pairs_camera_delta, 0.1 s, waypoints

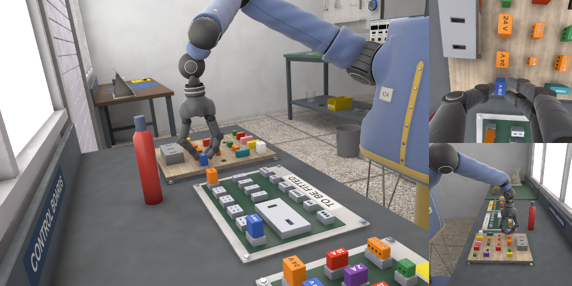R -38 29 1030, 10 95 30, 95 -19 27, 17, tips 0 -20 176, 15 19 178, -15 19 178. Base. Camera 1330, -11 -95 -30

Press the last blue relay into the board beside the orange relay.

position x=-3 y=-33 z=-11 rotation rx=+0.3 ry=+0.1 rz=-0.3 grip=-15 thumb thumb_x=+0 thumb_y=+27 thumb_z=-13 index index_x=+0 index_y=-22 index_z=-9 middle middle_x=+0 middle_y=-21 middle_z=-9 | base forward=+0 left=+1 turn_left=+0.0
